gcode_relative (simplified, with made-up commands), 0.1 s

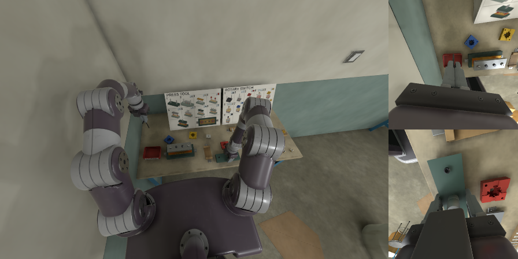R 338 -295 31, 0 0 -100, 100 -1 0, 56. L 545 218 278, 1 0 -100, -31 -95 -1, 4. Camera 18 -12 890, 56 -8 -83, -14 -99 0

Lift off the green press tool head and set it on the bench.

T1 G91 G1 X-0.4 Y0.3 Z-4.0 A0.0 B0.0 C0.0 S45.9
T2 G91 G1 X0.0 Y0.0 Z0.0 A0.0 B0.0 C0.0 S0.0
